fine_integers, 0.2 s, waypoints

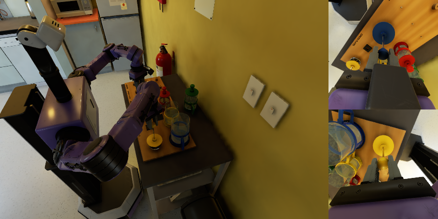R 404 -134 184, 0 0 -100, -91 -40 0, 26. L 401 146 211, 0 0 -100, 83 56 0, 26. Base. Camera 321 -675 818, 19 69 -70, 96 -29 -3
40447,-13377,18411,-26290,17135,-7,2624,40109,14571,21113,-14703,-27738,-50,2629,0,0,0

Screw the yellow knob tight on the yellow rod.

40450,-13358,18501,-20578,23745,26,2252,40064,14554,21097,-14880,-27647,-22,2299,7,-1,-3
